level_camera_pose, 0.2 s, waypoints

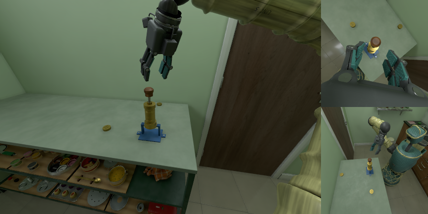R -21 71 403, -25 87 43, 88 1 48, 61. Base. Head -19 28. Camera 422, 0 47 88, 100 0 0
R495518351475587543588501548061 B500500500 E500500

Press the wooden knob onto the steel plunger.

R499514343476587543588501548061 B500500499
